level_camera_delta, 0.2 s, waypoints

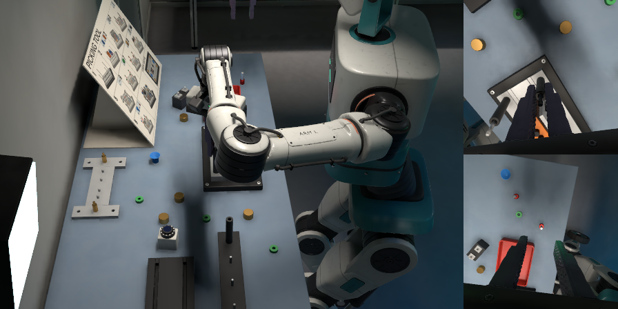R 43 749 1501, 0 100 0, 100 0 6, 42. L -25 878 1027, 0 100 0, -94 0 34, 14. Base. Camera 981, 1 65 76, 100 -2 0

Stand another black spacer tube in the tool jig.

R500500500500500500500 L500501500500500500516 B500500500
